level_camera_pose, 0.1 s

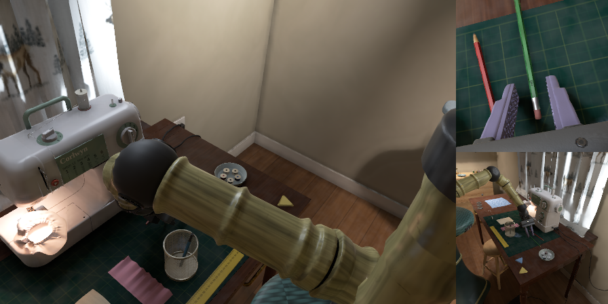R -89 789 678, 38 79 49, 79 0 -61, 32. Camera 812, 5 64 77, 100 -7 0
R478697420538579549579500439032

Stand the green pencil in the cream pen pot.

R478698420537579549579501439032
